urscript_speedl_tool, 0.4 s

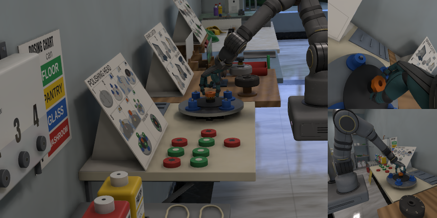R 138 502 1940, 0 100 0, -77 0 64, 30, tips 12 10 104, 13 68 105, 5 37 62. Base. Camera 581, -2 27 96, 100 6 0

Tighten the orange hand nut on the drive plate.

speedl(in_tool([0.001, -0.001, 0.001, 0.00, 0.00, 0.00]), a=5)
rq_move(183)
set_thumb([0.000, 0.012, 0.000])
set_index([0.000, -0.011, 0.000])
set_middle([0.000, 0.000, 0.000])
set_base([0.000, 0.000, 0.000])
